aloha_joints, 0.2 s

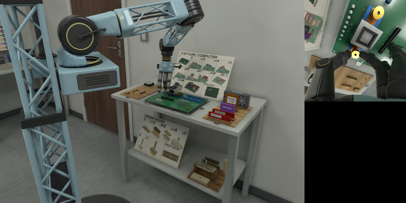R joints 0 79 61 88 -76 64 -150, 649 425 66, -2 -4 -100, -63 -78 5, 18, tips 0 -22 175, 30 95 176, 0 20 177, -30 95 176. Torso joints 647. Base. Camera -48 -911 570, 37 85 -38, 91 -41 -2
[0.005, 1.387, 1.062, 1.537, -1.323, 1.121, -2.618, 0.12, 0.000, -0.022, 0.175, 0.030, 0.095, 0.176, 0.000, 0.020, 0.177, -0.030, 0.095, 0.176, 0.647, 0.000, 0.000, 0.000]

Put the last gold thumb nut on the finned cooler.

[0.002, 1.393, 1.054, 1.536, -1.328, 1.112, -2.613, 0.03, 0.000, -0.008, 0.170, 0.030, 0.095, 0.176, 0.000, -0.002, 0.168, -0.030, 0.095, 0.176, 0.647, 0.000, 0.000, 0.000]
